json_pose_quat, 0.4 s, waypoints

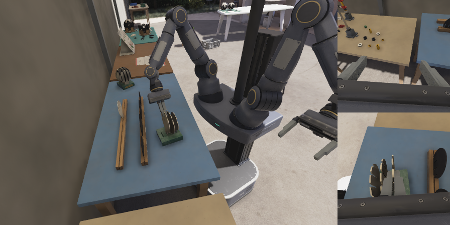R 439 -56 164, 10 67 -73, 99 -14 0, 2. L 191 430 247, 88 -6 -47, -13 -98 -13, 110. Base. Camera 717 562 694, -35 -71 -61, -87 49 -7
{"right": {"position": [0.439, -0.056, 0.164], "rotation": [0.239, -0.702, -0.611, -0.278], "gripper": 0.002}, "left": {"position": [0.191, 0.430, 0.247], "rotation": [0.020, -0.854, 0.088, -0.513], "gripper": 0.110}, "base": [0.000, 0.000, 0.000]}

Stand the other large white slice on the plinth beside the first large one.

{"right": {"position": [0.440, -0.057, 0.152], "rotation": [0.238, -0.703, -0.610, -0.277], "gripper": 0.000}, "left": {"position": [0.191, 0.430, 0.246]}}
